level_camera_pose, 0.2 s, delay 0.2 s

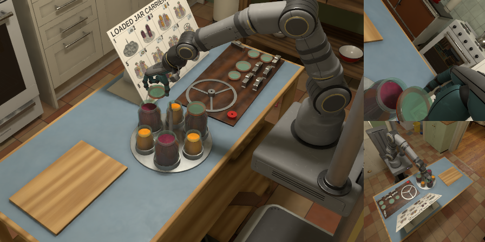R -78 861 1049, 1 100 1, -91 1 41, 38, tips 13 3 105, 13 71 105, 5 38 53. Base. Camera 1816, 0 69 73, 100 0 0
R480715512501600501409501541038t500500500i500500500m500500500 B500500500

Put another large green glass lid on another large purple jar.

R474721506501600501409500541023t500512500i501489499m500500501
